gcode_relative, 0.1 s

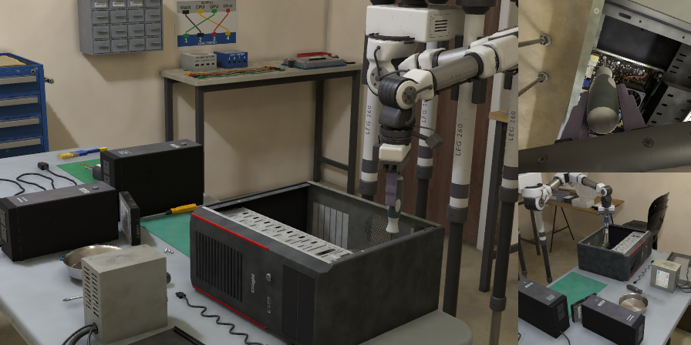R 597 303 232, -1 1 -100, 88 48 0, 31. Base. Camera 1837 1256 731, -64 -71 -28, -75 67 1

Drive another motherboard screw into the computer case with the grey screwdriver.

G91 G1 X-0.5 Y-0.4 Z0.0 A-0.3 B0.0 C-12.7 S21.6
